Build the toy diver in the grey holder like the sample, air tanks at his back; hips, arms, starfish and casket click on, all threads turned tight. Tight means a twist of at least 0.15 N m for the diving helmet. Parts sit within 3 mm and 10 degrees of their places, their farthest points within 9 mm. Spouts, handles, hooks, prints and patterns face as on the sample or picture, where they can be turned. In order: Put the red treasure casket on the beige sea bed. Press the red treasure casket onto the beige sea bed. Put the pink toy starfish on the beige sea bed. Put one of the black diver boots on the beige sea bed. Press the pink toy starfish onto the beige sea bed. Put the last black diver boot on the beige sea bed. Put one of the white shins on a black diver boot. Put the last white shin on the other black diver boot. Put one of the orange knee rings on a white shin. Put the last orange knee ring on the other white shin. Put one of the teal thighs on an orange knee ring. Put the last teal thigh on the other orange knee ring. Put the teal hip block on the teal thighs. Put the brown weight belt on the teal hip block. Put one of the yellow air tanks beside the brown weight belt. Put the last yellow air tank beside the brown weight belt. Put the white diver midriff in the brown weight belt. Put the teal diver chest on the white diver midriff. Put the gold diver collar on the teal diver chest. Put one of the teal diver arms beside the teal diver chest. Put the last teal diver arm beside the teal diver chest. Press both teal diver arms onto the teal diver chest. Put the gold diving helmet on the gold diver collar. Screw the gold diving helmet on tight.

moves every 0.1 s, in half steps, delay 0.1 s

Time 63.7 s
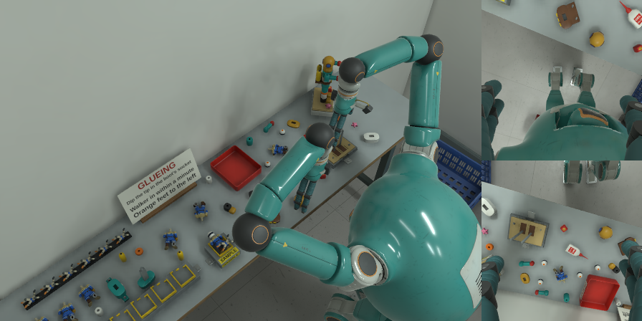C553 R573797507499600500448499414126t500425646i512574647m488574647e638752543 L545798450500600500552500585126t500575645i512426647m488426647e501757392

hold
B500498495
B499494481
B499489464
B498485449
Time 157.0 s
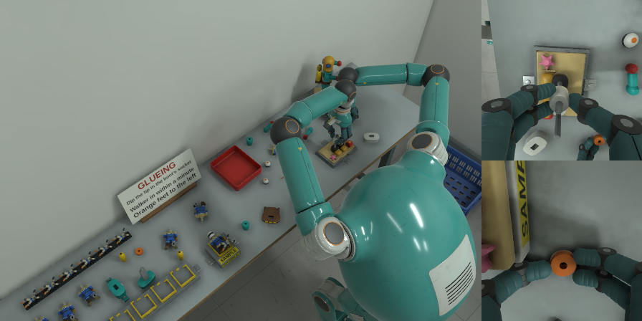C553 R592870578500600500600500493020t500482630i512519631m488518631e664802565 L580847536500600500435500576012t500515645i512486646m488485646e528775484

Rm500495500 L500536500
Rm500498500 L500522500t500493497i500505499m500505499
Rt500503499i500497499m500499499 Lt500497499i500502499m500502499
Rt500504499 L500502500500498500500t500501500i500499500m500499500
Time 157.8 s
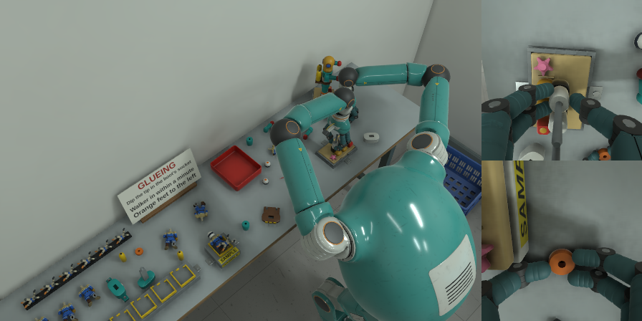C553 R592870578500600500600500493018t500481629i512518630m488513630e664802565 L580854536500600500435500576017t500517645i512483646m488482646e528779485

Rm500499500 Lt500503500i500498500m500499500
Rt500504499 Lt500502500m500499500
Ri500495499m500498500 Li500499500
R500500500i500495498m500498499 Lt500501500
R500492500t500504498i500494498
R500478500t500505498
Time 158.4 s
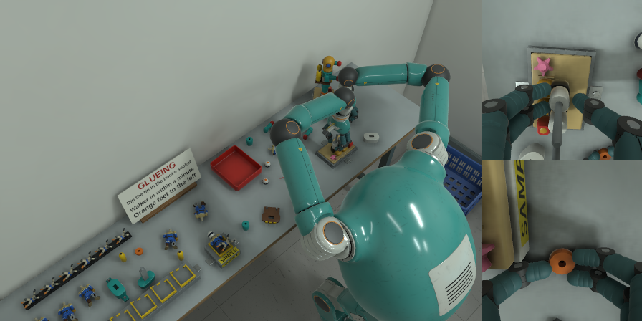C553 R592869578500600500600500493017t500481630i512518631m488512630e664801565 L580854536500600500435500576024t500521646i512480646m488480646e528779485

R500458500
R500446500
R500450500
R500466500
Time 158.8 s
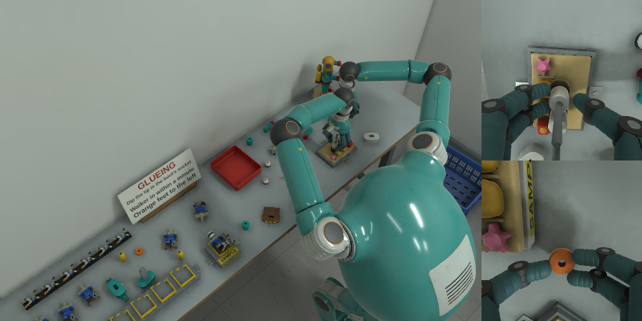C553 R592860578500600500600500493017t500481630i512518631m488512630e665798564 L580854536500600500435500576024t500521646i512480646m488480646e528779485

R498482500
hold
hold
hold
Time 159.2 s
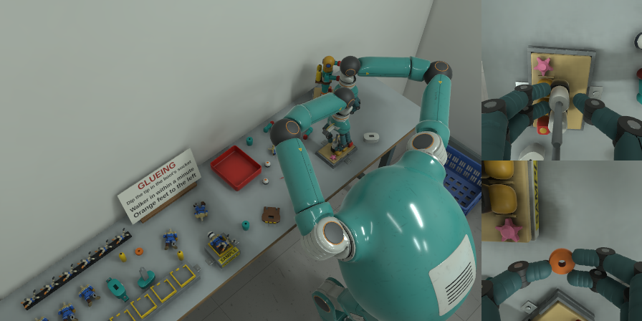C553 R592857578500600500600500493017t500481630i512518631m488512630e665797564 L580854536500600500435500576024t500521646i512480646m488480646e528779485

Lt500503501i500497501m500497501
Lt500516504i500484504m500484504
Lt500535505i500466505m500466505
Lt500543501i500454500m500454500
Lt500537496i500460496m500460496
Lt500525495i500475495
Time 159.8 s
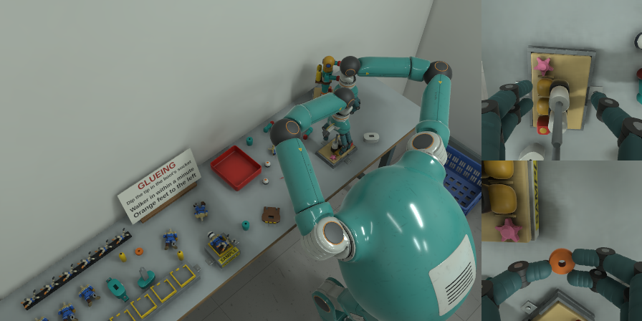C553 R592857578500600500600500493017t500481630i512518631m488512630e665797564 L580854536500600500435500576096t500557650i512444651m488443651e528779485

Lt500513496
hold
hold
R500486498502506500500t500505497i500493497 L486500494500502500500
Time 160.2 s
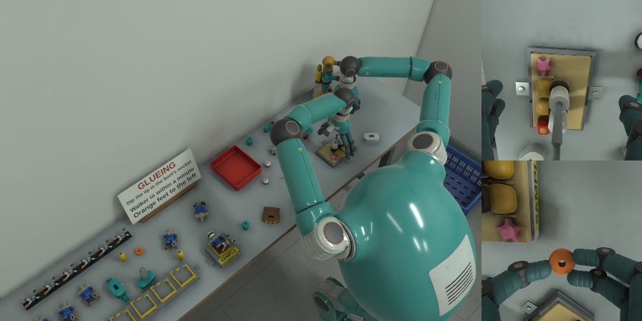C553 R592857578500600500600500493017t500481630i512518631m488512630e665797564 L580854536500600500435500576126t500574646i512427647m488427647e528779485

R500470492502514500500 L470500488500504500500
R496452474500524500500 L444498479500506498500
R491442456500534500500t500506497 L420498469500510500500t500495500i500504500m500504500
R485446438502540500500e492472498 L401498463500512500500t500487500i500512500m500512500
